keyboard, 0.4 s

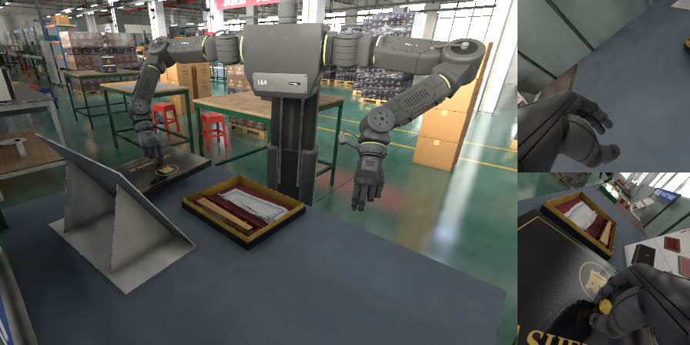R -373 393 971, 2 100 -3, 57 -4 -82, 11, tips 13 27 104, 19 50 105, 5 51 105, -8 36 48, -18 35 43. L 244 355 607, 0 100 0, 36 0 93, 22, tips 13 -22 105, 20 -56 106, 5 -57 105, -9 -34 55, -18 -33 50. Base. Camera 478, 0 41 91, 100 0 0

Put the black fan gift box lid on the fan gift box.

R> d59 r11 s34 e12 x11 thumb 0 1 0 ring -1 0 -1 L> x1
